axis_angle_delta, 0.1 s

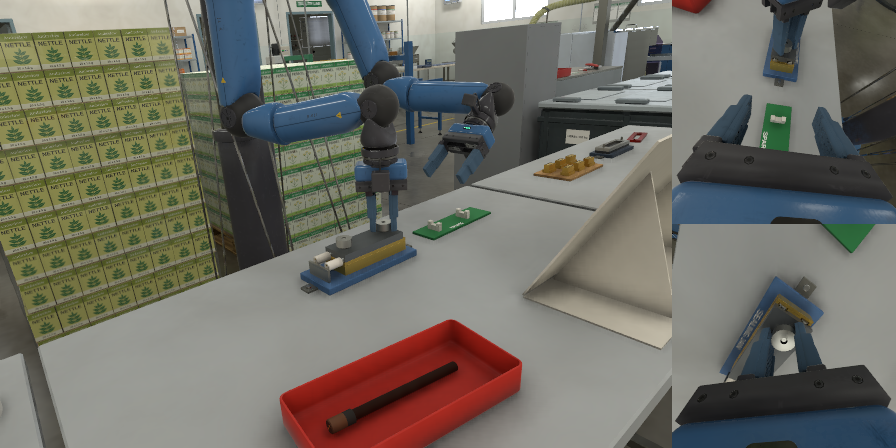R 367 -241 70, 0 0 -100, 94 33 0, 29. L 445 -60 128, -36 -73 -59, -90 44 0, 80. Base. Camera 667 -1016 390, -43 83 -35, 90 43 -8

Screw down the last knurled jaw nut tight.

right position: -0.1 0.0 0.0; rotation: 0.00 0.00 -1.00 27.5; gripper: 2.0
left position: 0.0 0.0 0.0
base: 0.0 0.0 0.0
